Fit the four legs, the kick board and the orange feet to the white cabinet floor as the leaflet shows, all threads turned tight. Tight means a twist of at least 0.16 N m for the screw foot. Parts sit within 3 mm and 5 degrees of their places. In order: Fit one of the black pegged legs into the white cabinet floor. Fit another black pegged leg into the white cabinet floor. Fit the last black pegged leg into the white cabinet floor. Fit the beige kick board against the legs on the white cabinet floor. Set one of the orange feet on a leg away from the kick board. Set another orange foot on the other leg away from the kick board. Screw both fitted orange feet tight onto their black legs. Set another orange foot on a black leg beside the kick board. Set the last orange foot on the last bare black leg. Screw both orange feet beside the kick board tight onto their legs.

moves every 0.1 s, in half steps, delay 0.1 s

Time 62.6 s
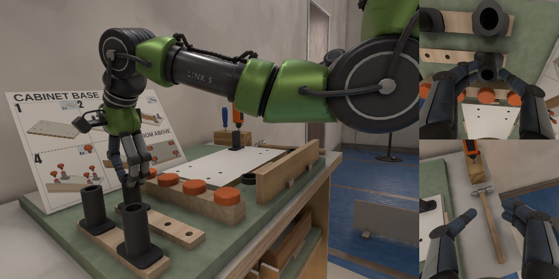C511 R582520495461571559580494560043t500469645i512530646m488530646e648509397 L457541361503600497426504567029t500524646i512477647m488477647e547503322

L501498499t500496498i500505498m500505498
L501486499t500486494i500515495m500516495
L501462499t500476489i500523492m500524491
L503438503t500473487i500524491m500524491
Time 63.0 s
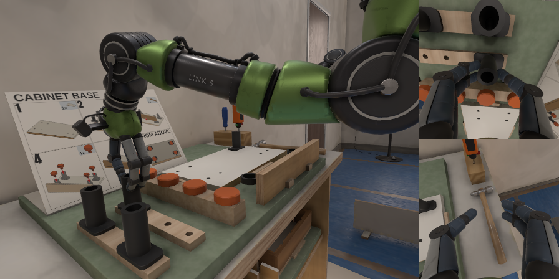C511 R582520495461571559580494560043t500469645i512530646m488530646e648509397 L457541361503600497426504567025t500521645i512479646m488479646e547503322

L513424512500504500500
L530424527500512500500
L558440552500526500500
L582462577500538500500
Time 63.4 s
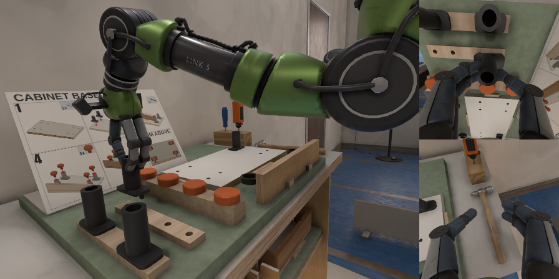C511 R582520495461571559580494560043t500469645i512530646m488530646e648509397 L459530364502600497428503569024t500520644i512480646m488479646e546502323

L604480597500548500500
L614492606500554500500
L619496610500556500500
L622500613501556499500
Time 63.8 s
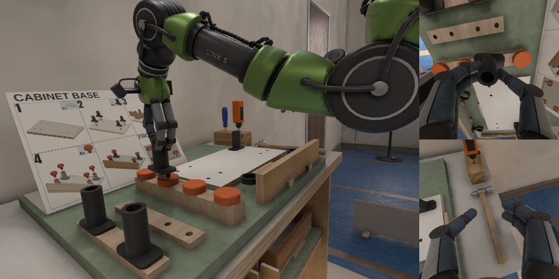C511 R582520495461571559580494560043t500469645i512530646m488530646e648509397 L475526379501600496449503586024t500520644i512480646m488479646e553504326

L622504613501556499500
L620504614501556499500
L622506613500558500500
L623508614500558500500
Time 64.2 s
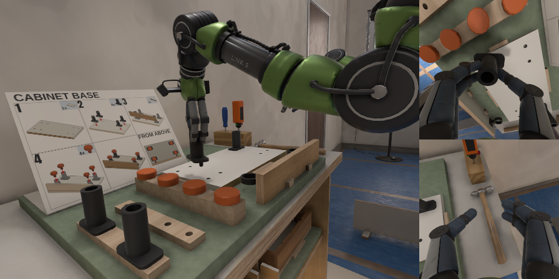C511 R582520495461571559580494560043t500469645i512530646m488530646e648509397 L494527398500600496478504597024t500520644i512480646m488479646e557504330

L623508614500558500500
L623508614501556499500
L620508614500556497500
L622508613500556497500
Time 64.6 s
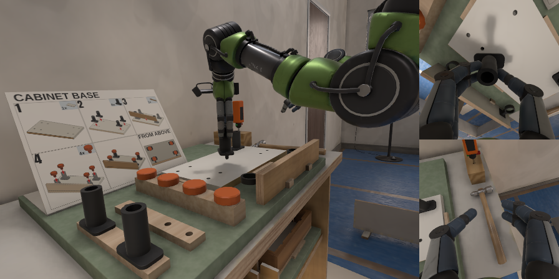C511 R582520495461571559580494560043t500469645i512530646m488530646e648509397 L514528417498600496510505599024t500520644i512480646m488479646e560503337

L620508614499556499500
L622508613500556500500
L620506611500556500500
L616506607499554499500
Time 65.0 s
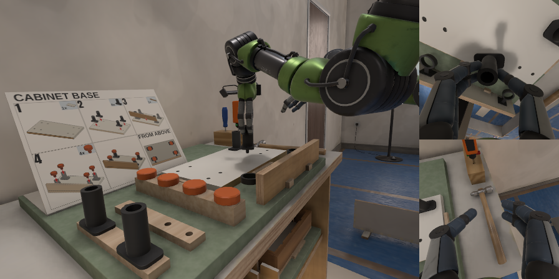C511 R582521495461571559580494560043t500469645i512530646m488530646e648509397 L533530435497600495540506591024t500520644i512480646m488479646e561499348

L600504593499546499500
L582504574500538497500
L553502548501526499500
L533500527501516499500
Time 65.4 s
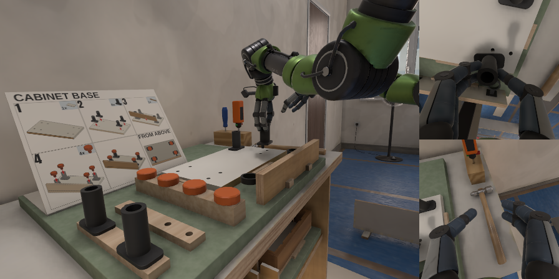C511 R583521495461571559580494560043t500469645i512530646m488530646e648509397 L549531450496600494562507578024t500520644i512480646m488479646e564494359

L516498512
hold
hold
hold
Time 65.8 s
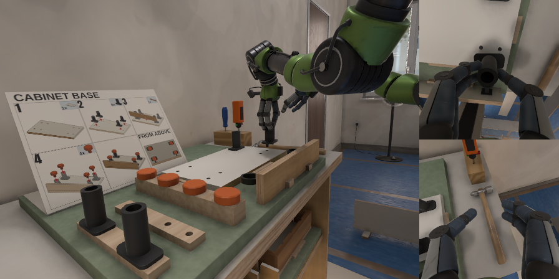C511 R582520495461571559580494560043t500469645i512530646m488530646e648509397 L552531453496600495566506575024t500520644i512480646m488479646e564493361

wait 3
L498498496
L497498494
hold
hold
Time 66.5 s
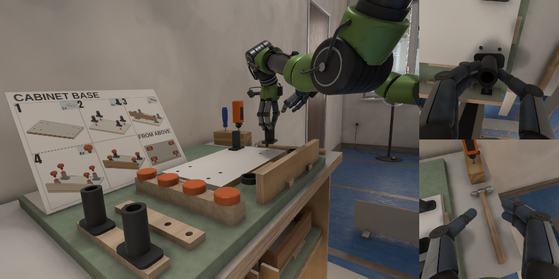C511 R583521495461571559580494560043t500469645i512530646m488530646e648509397 L551531453496600495566506575024t500520644i512480646m488479646e564493361

Lt500475488m500524490
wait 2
L496502502500504500500
L490508505501506499500
L482514511501510499500
L477520514503512497500
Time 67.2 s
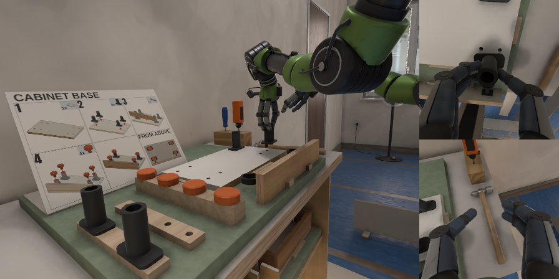C511 R583520495461571559580494560043t500469645i512530646m488530646e648509397 L550532454496600495567506574024t500520644i512480646m488479646e563492362

L479524511503512497500
L486528506
L493530502
L497528500501502501500
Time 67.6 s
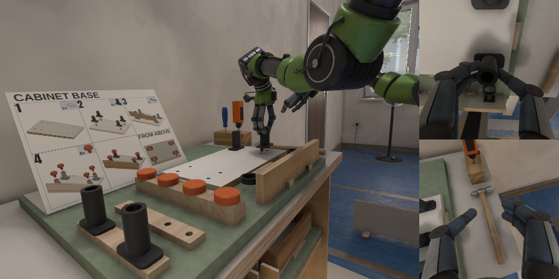C511 R582521495461571559580494560043t500469645i512530646m488530646e648509397 L547537456498600496572504570024t500520644i512480646m488479646e561491363

L499526499
L500524497
L501524496
Lm500523492
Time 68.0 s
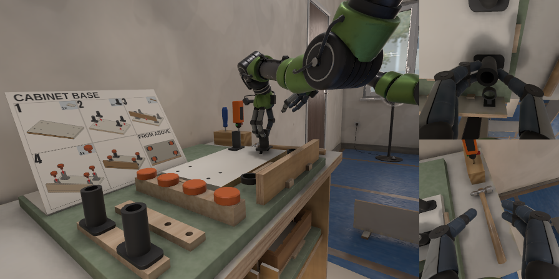C511 R583520495461571559580494560043t500469645i512530646m488530646e648508397 L547538456497600497572504569023t500520643i512479646m488479646e561490364

hold
hold
hold
hold
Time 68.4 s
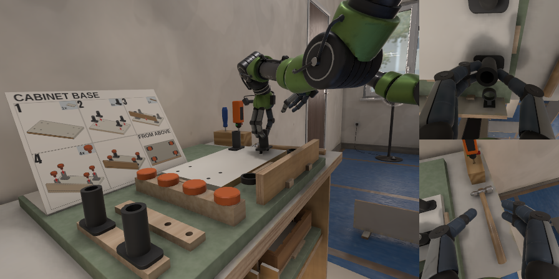C511 R582520495461571559580494560043t500469645i512530646m488530646e648509397 L546538457496600498572504569023t500520643i512479646m488479645e561490364

L504514490
L504506490
L505490491
L508474488
L515464484
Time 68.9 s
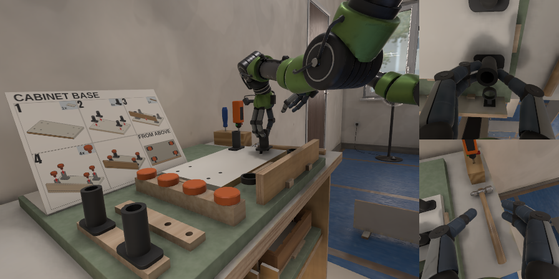C511 R583521495461571559580494560043t500469645i512530646m488530646e648509397 L547538456497600497572505569024t500520643i512479646m488479646e561491363

L522458479
L524466476
L522476479
hold
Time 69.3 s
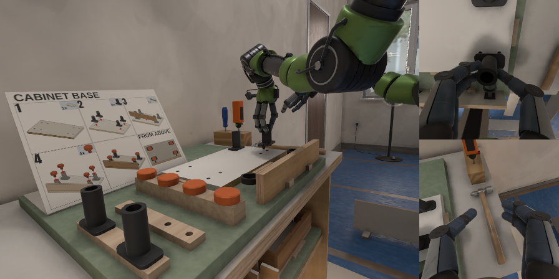C511 R583520495461571559580494560043t500469645i512530646m488530646e648509397 L550532453497600497572504569024t500520643i512479646m488479646e563493361

hold
L501498496
hold
hold
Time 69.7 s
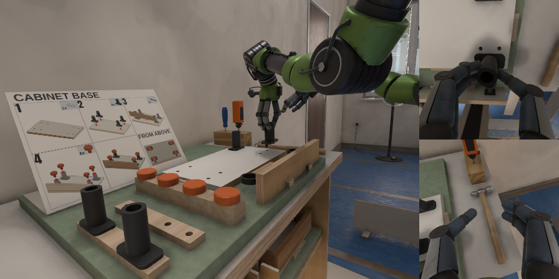C511 R582521495461571559580494560043t500469645i512530646m488530646e648509397 L551531453497600497572505569024t500520643i512479646m488479646e563493360

hold
L496502502
L490508508499500501500
L482516514
L478522518497500503500
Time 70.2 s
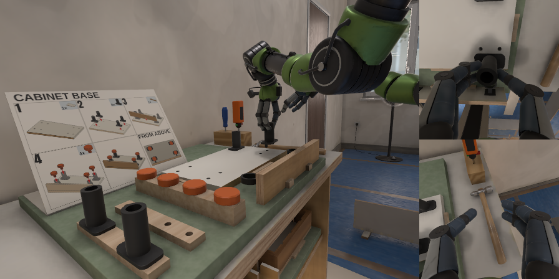C511 R583520495461571559580494560043t500469645i512530646m488530646e648509397 L550532453497600496572505569024t500520643i512479646m488479646e563492362

L481526515
L486528509
L493530502
L497530500501500501500
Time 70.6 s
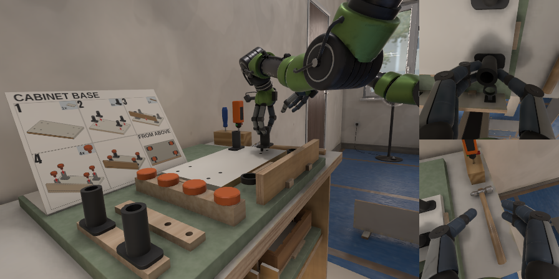C511 R582521495461571559580494560043t500469645i512530646m488530646e648509397 L547537456496600495572507569024t500520643i512479646m488479646e561491364

L500526497
L501524496
L501524496
hold
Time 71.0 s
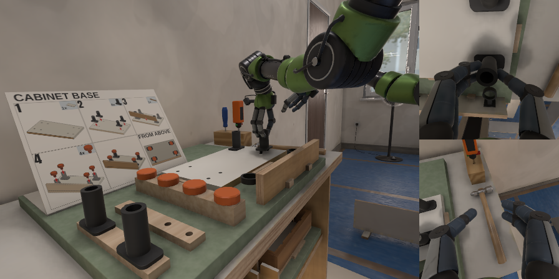C511 R583520495461571559580494560043t500469645i512530646m488530646e648508397 L547538456495600496572506569023t500519643i512479646m488479646e561490364

hold
hold
hold
hold
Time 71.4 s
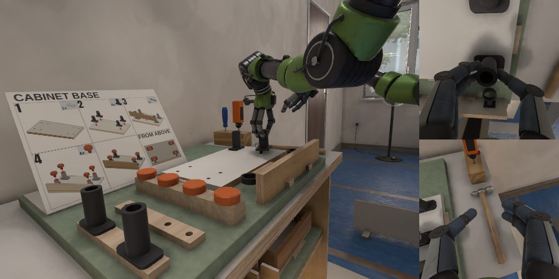C511 R582520495461571559580494560043t500469645i512530646m488530646e648509397 L547538457495600496572506569023t500519643i512479646m488479646e561490364

L504516490
L504506490
L505490491
L507476490
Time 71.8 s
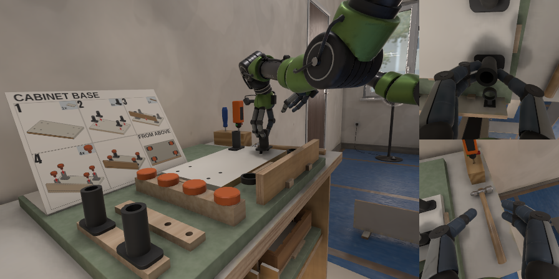C511 R583521495461571559580494560043t500469645i512530646m488530646e648509397 L547538456495600495572507569023t500520643i512479646m488479646e561490364

L515464484
L522458479
L524466476
L522476479
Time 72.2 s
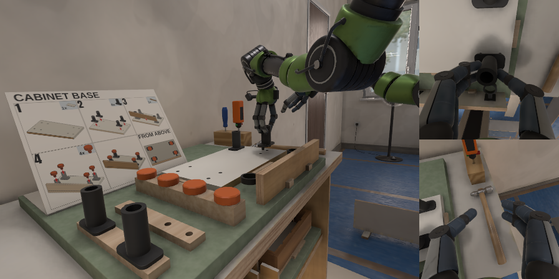C511 R583520495461571559580494560043t500469645i512530646m488530646e648509397 L550533454495600496572507569024t500520643i512479646m488479646e563492362

hold
hold
L501498496
hold
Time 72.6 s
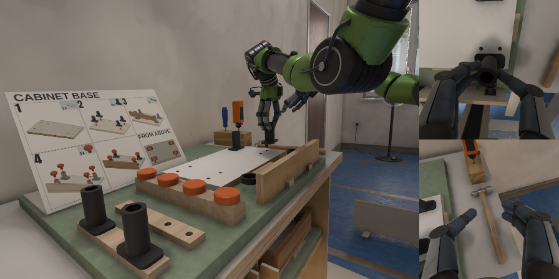C511 R583521495461571559580494560043t500469645i512530646m488530646e648509397 L551531453495600495572507569024t500520643i512479646m488479646e564493361

hold
hold
L496502502
L489508506
L482514514
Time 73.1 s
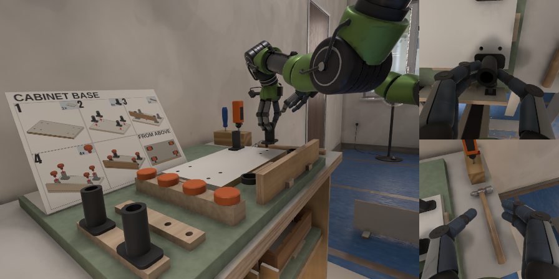C511 R583520495461571559580494560043t500469645i512530646m488530646e648509397 L551532453495600495572507569024t500520643i512479646m488479646e563493361

L477520517500500503500
L481526515
L486528509
L494530503
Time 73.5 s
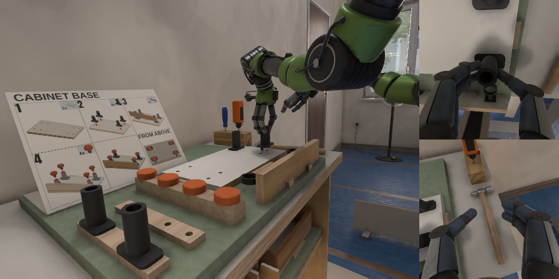C511 R582521495461571559580494560043t500469645i512530646m488530646e648509397 L547536456494600495572508569024t500520643i512479646m488479646e562491364

L497530500
L500526497
L500520497
L500512497
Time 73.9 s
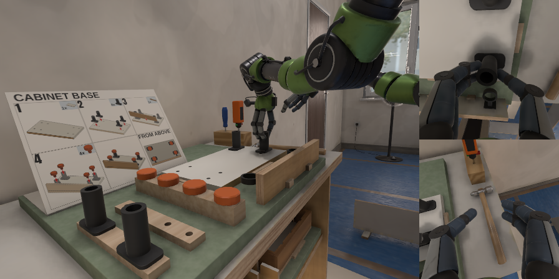C511 R583520495461571559580494560043t500469645i512530646m488530646e648509397 L547541456494600495572508569024t500520643i512479646m488479646e562491363

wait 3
L501502496t500487495i500512496m500512496
L501500496t500499500i500501500m500501500
L501498496t500501500i500499500m500499500
L501496496t500502500i500498500m500497500
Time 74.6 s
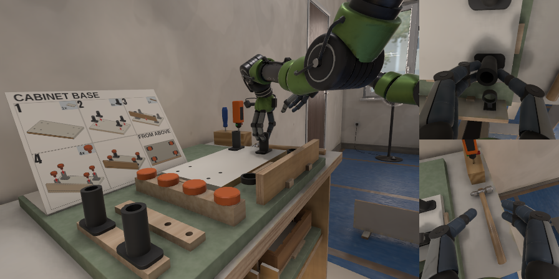C511 R583521495461571559580494560043t500469645i512530646m488530646e648509397 L547541456494600495572508569027t500521644i512477647m488477647e562491364

L501490496t500503500i500497500m500497500
L501482496t500509501i500491500m500491500
L500464497t500513501i500489500m500490500
L498446493503500500500t500509501i500492500
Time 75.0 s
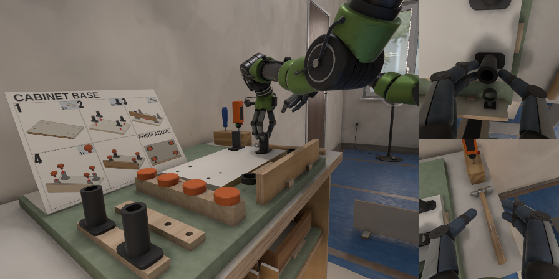C511 R583521495461571559580494560043t500469645i512530646m488530646e648509397 L547539456494600495572508569043t500530644i512470647m488470647e562491363

L488438478514494502500t500505501
L475442453530486506500
L455456416544472508500
L437470381554462509500
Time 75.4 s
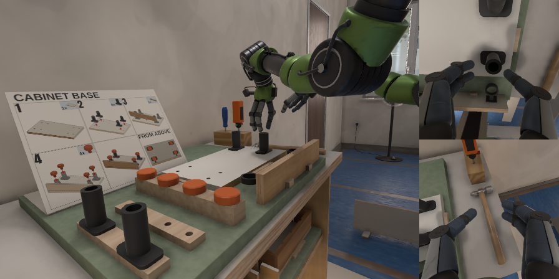C511 R583521496461571559580494560043t500469645i512530646m488530646e648509397 L544530451492599508567500574052t500535645i512466647m488466647e563497354

L425480357560454511500
L419484346564450512500
L417486344563450514500
L417486344560450514500
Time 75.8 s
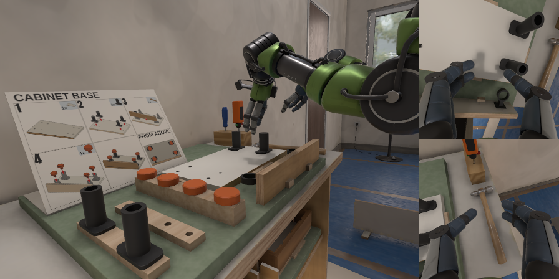C511 R582520495461571559580494560043t500469645i512530646m488530646e648509397 L531527429480591537547475585052t500535645i512466647m488466647e572508321

L416490346555448514500
L416492346547448513500
L413496346537446509500
L413498349526446507500
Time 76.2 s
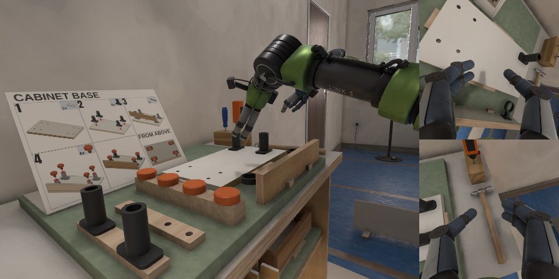C511 R582520495461571559580494560043t500469645i512530646m488530646e648509397 L517525405463576553526454585052t500535645i512466647m488466647e589507297

L413500349514446499500
L413502351504446493500
L412506353493446483500
L412508353485446475500
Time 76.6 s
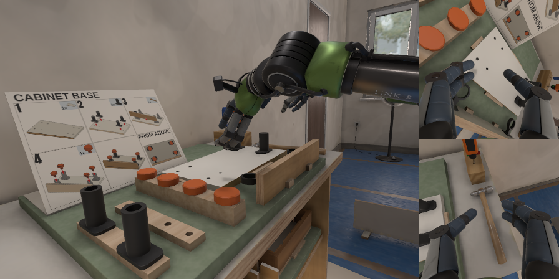C511 R582520495461571559580494560043t500469645i512530646m488530646e648509397 L503525381451575544499449586052t500535645i512466647m488466647e602504295

L409510353477444466500
L409512353474444457500
L408514352473442449500
L406516350474442442500
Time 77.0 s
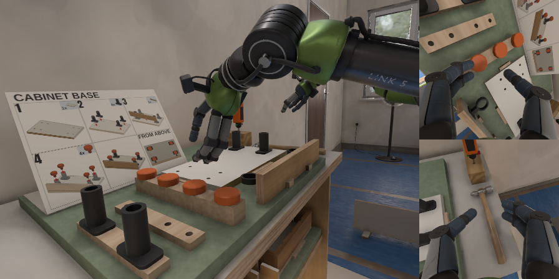C511 R582520495461571559580494560043t500469645i512530646m488530646e648509397 L489527358459589521465463586052t500535645i512466647m488466647e596506304

L408516352477442439500
L412516356480444439500
L423514374482452443500
L437510397486460450500
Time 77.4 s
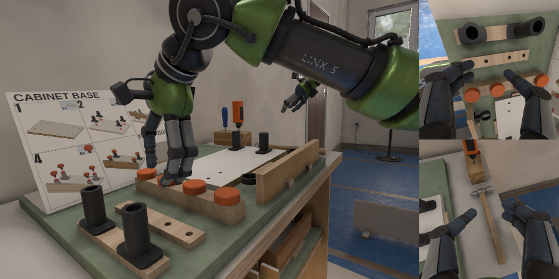C511 R582520495461571559580494560043t500469645i512530646m488530646e648509397 L475531336487599503433489573052t500535645i512466647m488466647e574509311

L457504429491472465500
L475500456
L489498476495492493500
hold
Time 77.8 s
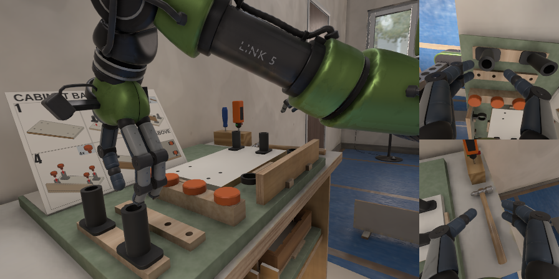C511 R582520495461571559580494560043t500469645i512530646m488530646e648509397 L469531326503600498424503565052t500535645i512466647m488466647e561507311

hold
hold
hold
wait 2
L503500500
